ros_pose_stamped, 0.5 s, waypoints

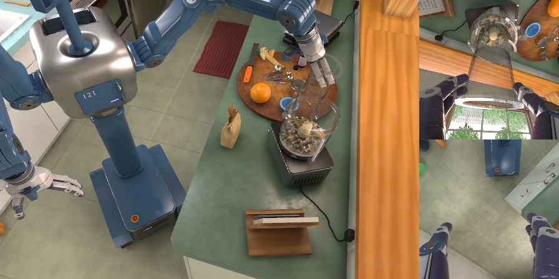R 547 -225 378, 0 0 -100, 0 100 0, 126, tips 0 -75 146, 12 74 147, -12 74 147. L 580 601 494, 24 48 -84, -90 43 -1, 79, tips 0 51 145, 12 -43 147, -12 -46 146. Camera 1022 -19 1101, -51 28 -81, 47 88 0
right_pose: {position: {x: 0.5470, y: -0.2250, z: 0.3781}, orientation: {x: 0.000, y: -1.000, z: 0.000, w: 0.002}}
right_gripper: {position: 0.1261}
right_thumb: {thumb_x: 0.0000, thumb_y: -0.0749, thumb_z: 0.1456}
right_index: {index_x: 0.0115, index_y: 0.0736, index_z: 0.1467}
right_middle: {middle_x: -0.0115, middle_y: 0.0736, middle_z: 0.1467}
left_pose: {position: {x: 0.5801, y: 0.6006, z: 0.4942}, orientation: {x: -0.513, y: 0.812, z: 0.147, w: 0.238}}
left_gripper: {position: 0.0785}
left_thumb: {thumb_x: 0.0000, thumb_y: 0.0510, thumb_z: 0.1454}
left_index: {index_x: 0.0115, index_y: -0.0432, index_z: 0.1465}
left_middle: {middle_x: -0.0115, middle_y: -0.0461, middle_z: 0.1460}

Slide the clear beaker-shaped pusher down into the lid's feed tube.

right_pose: {position: {x: 0.5463, y: -0.2248, z: 0.3785}, orientation: {x: 0.000, y: -1.000, z: 0.000, w: 0.001}}
left_pose: {position: {x: 0.5792, y: 0.6009, z: 0.4929}, orientation: {x: -0.514, y: 0.811, z: 0.146, w: 0.238}}
left_gripper: {position: 0.0636}
left_thumb: {thumb_x: 0.0000, thumb_y: 0.0294, thumb_z: 0.1441}
left_index: {index_x: 0.0115, index_y: -0.0245, index_z: 0.1440}
left_middle: {middle_x: -0.0115, middle_y: -0.0244, middle_z: 0.1442}
